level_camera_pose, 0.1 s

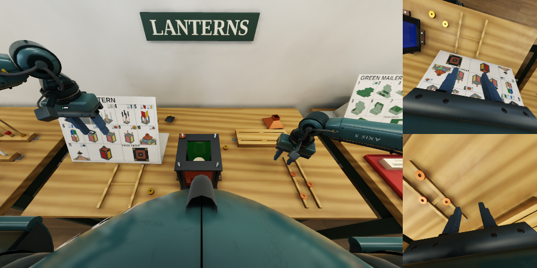R 342 493 293, 0 100 0, -90 0 43, 40. L -340 315 293, -1 100 -2, -100 -1 -1, 52. Base. Head 0 49. Camera 564, 0 75 66, 100 0 0
R586623323500600500410500543040 L415579323499600498400499499052 B500500500 E500500

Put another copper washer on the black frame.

B486483500
